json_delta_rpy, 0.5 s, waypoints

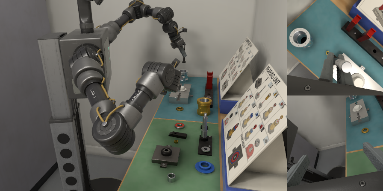R 371 -232 244, -3 91 -42, 95 -10 -28, 110. L 598 368 230, 47 10 -88, 21 -98 0, 9. Base. Camera 251 -1235 608, 4 93 -37, 100 -6 -4

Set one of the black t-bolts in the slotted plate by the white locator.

{"right": {"position": {"x": -0.3, "y": 0.1, "z": 0.1}}, "left": {"position": {"x": -4.2, "y": -11.1, "z": -155.3}, "rotation": {"roll": -0.1, "pitch": -0.1, "yaw": -0.5}, "grip": 0.00}}
